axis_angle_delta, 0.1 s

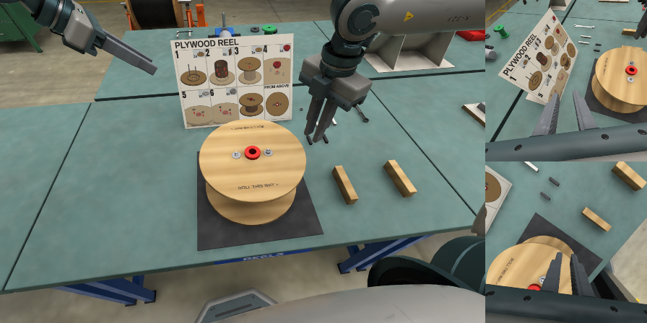R 451 -287 1071, 0 0 -100, -94 -33 0, 18. L 689 70 1171, 20 -64 -74, -95 -30 0, 29. Base. Camera 128 -20 1449, 59 -16 -79, -26 -97 0

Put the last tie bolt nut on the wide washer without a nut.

right position: 3.2 -1.6 -1.5; rotation: 0.00 0.01 -1.00 6.4
left position: 0.0 0.0 0.0
base: 0.0 0.0 0.0
